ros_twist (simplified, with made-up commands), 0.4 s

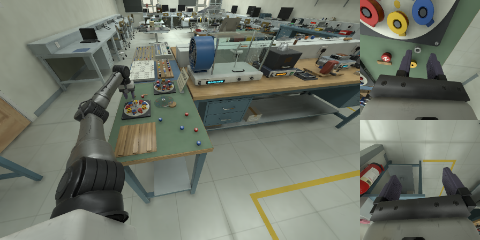R 363 -514 236, 0 0 -100, 0 100 0, 94. L 116 876 37, 0 0 -100, -98 20 0, 36. Base. Head 69 45. Camera 189 76 511, 25 67 -70, 93 -36 0

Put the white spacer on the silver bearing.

right_twist: {linear: {x: 0.000, y: 0.000, z: 0.000}, angular: {x: 0.00, y: 0.00, z: 0.00}}
right_gripper: {position: 0.094}
left_twist: {linear: {x: 0.010, y: -0.001, z: -0.015}, angular: {x: -0.01, y: 0.01, z: -0.03}}
left_gripper: {position: 0.036}
cmd_vel: {linear: {x: 0.000, y: 0.000}, angular: {z: 0.000}}
head: {pan: 0.00, tilt: 0.00}
